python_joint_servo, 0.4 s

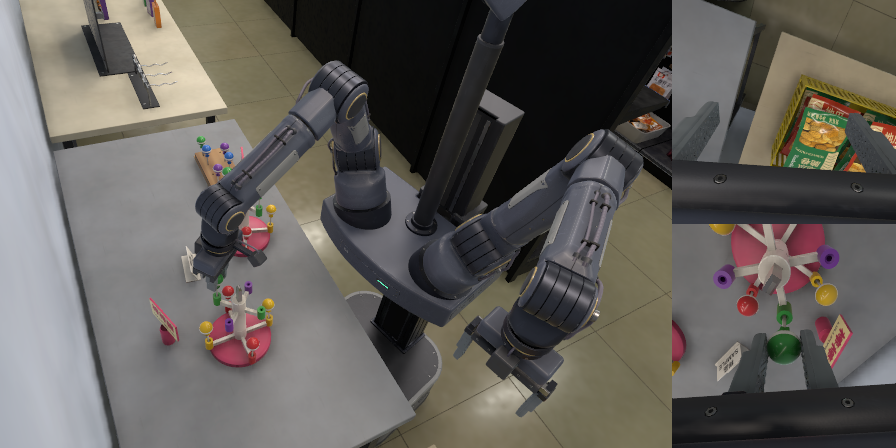R joints -41 48 -42 80 5 63 71, 540 -122 217, 3 -9 -100, 90 44 -1, 27. L joints -8 3 -23 83 -18 89 -16, 380 403 394, 0 0 -100, 0 100 0, 110. Torso joints 554. Base. Camera 857 428 1068, -54 -44 -72, -73 67 13
right.servo_j([-0.717, 0.837, -0.731, 1.394, 0.094, 1.099, 1.235])
right.gripper.move(0.027)
left.servo_j([-0.133, 0.054, -0.408, 1.440, -0.316, 1.555, -0.283])
left.gripper.move(0.110)
torso.move(0.554)
base.move(0.000, 0.000, 0.000)

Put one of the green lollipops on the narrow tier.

right.servo_j([-0.719, 0.837, -0.731, 1.394, 0.094, 1.100, 1.237])
right.gripper.move(0.041)
